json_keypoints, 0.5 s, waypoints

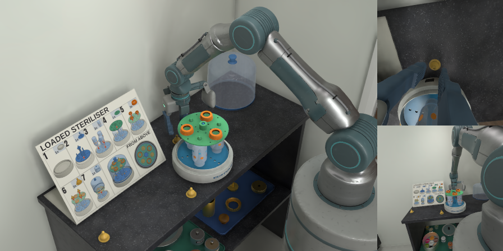R 656 -34 880, 0 -1 -100, -51 -86 0, 32. Base. Camera -221 1066 2101, 46 -60 -65, -80 -60 -1
{"arm": {"points": [655.7, -33.3, 1000.4, 669.1, -11.6, 880.3, 642.8, -56.3, 880.5]}, "base": [0.0, 0.0, 0.000]}

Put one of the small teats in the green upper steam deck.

{"arm": {"points": [657.8, -31.8, 960.6, 671.2, -10.1, 840.5, 644.9, -54.8, 840.7]}, "base": [0.2, -0.3, 0.000]}
